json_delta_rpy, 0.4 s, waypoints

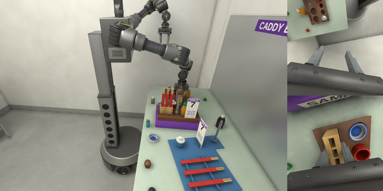R 527 -95 895, -1 0 -100, -100 10 1, 34. L 410 240 1282, 1 -1 -100, -86 51 -1, 60. Base. Camera 212 -1096 1507, 1 86 -51, 100 -1 0

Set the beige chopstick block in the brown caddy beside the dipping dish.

{"right": {"position": {"x": 0.3, "y": 0.3, "z": -10.0}, "grip": 0.25}, "left": {"position": {"x": -0.2, "y": 0.1, "z": 0.1}}}
